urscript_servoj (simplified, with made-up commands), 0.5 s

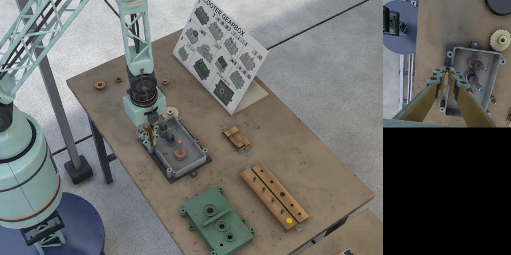R joints 23 36 144 -3 0 71, 462 -181 76, 1 0 -100, 100 0 1, 8. Torso joints 155. Camera 6 -1146 1547, 33 50 -80, 84 -55 0
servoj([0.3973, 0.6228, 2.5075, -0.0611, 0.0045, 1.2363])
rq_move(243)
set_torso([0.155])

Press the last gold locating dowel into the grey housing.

servoj([0.3973, 0.6351, 2.5075, -0.0540, -0.0060, 1.2293])
rq_move(227)
